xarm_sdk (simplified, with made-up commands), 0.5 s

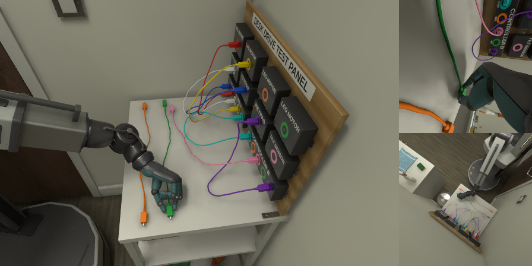R 648 110 14, 19 -74 -64, 96 26 -2, 1, tips 15 33 123, 16 62 122, 6 36 87, -8 31 78, -18 32 70. Base. Camera 758 -191 644, -7 69 -72, 99 13 2
arm.set_servo_cartesian([647.9, 109.8, 13.9, -178.1, 49.9, 106.8])
arm.set_gripper_position(10)
arm.move_thumb(15.0, 33.1, 122.5)
arm.move_index(16.2, 62.1, 122.1)
arm.move_middle(6.1, 36.3, 86.9)
arm.move_ring(-8.3, 31.1, 77.9)
arm.move_little(-18.4, 32.3, 70.3)
base.move(0.0, 0.0, 0.0)

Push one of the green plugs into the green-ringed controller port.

arm.set_gripper_position(5)
arm.move_thumb(17.1, 49.5, 115.8)
arm.move_index(18.2, 46.3, 117.7)
arm.move_middle(6.2, 32.7, 79.1)
arm.move_ring(-8.1, 29.2, 70.8)
arm.move_little(-15.4, 30.3, 62.9)
base.move(0.1, 0.0, 0.0)
